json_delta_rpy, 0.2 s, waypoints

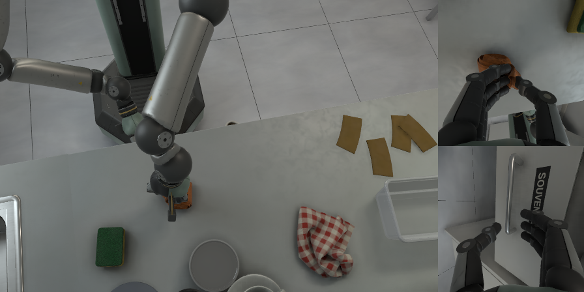R 498 -18 651, 79 22 -57, 55 16 82, 34, tips 0 -27 145, 23 25 147, 0 25 147, -23 25 146. L 688 31 860, -2 -10 -99, -20 -98 10, 4, tips 0 13 145, 23 -9 146, 0 -9 146, -23 -9 146. Base. Camera 927 49 1786, -34 14 -93, 21 98 7

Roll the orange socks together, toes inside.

{"right": {"position": {"x": 0.0, "y": 0.2, "z": 0.1}, "thumb": {"thumb_x": 0.0, "thumb_y": -0.1, "thumb_z": 0.0}, "index": {"index_x": 0.0, "index_y": 0.6, "index_z": -0.1}, "middle": {"middle_x": 0.0, "middle_y": -0.2, "middle_z": -0.1}, "ring": {"ring_x": 0.0, "ring_y": -0.1, "ring_z": -0.1}}, "left": {"position": {"x": -1.2, "y": -6.3, "z": 0.0}, "grip": 0.08, "thumb": {"thumb_x": 0.0, "thumb_y": 3.0, "thumb_z": 0.0}, "index": {"index_x": 0.0, "index_y": -5.0, "index_z": 0.0}, "middle": {"middle_x": 0.0, "middle_y": -5.0, "middle_z": 0.0}, "ring": {"ring_x": 0.0, "ring_y": -5.0, "ring_z": 0.0}}}
